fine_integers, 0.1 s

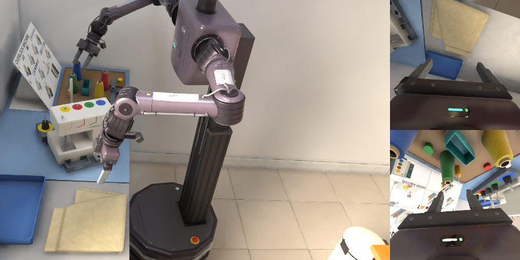R 470 -492 168, 49 40 -78, -63 78 1, 56. L 479 407 320, 24 -10 -97, 1 99 -10, 110. Base. Camera 627 1388 1282, -33 -72 -61, -94 28 18
46970,-49183,16797,-8280,23437,3015,5560,47872,40727,32014,-3,28960,-1532,11000,0,0,0

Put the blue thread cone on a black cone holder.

47515,-53523,16169,-7266,24902,2110,5560,47880,40703,32019,-3,28962,-1538,11000,-10,-6,2
